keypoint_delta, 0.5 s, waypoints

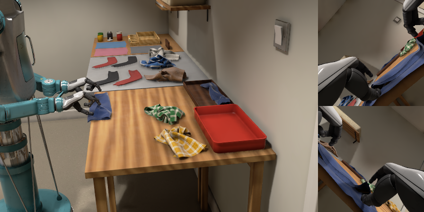R -303 570 1448, 75 64 19, 62 -77 16, 24, tips 15 20 124, 15 74 125, 7 43 74. L -329 570 1640, 76 64 12, -63 77 -10, 25, tips 15 -19 124, 15 -74 125, 6 -43 74. Base. Camera 603, -1 37 93, 100 3 0

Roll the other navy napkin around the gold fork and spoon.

R500502501495506499505494501t499493501i500500500m500500500 L495504499491509500506492502t499512500i500500500m500500500 B500500500
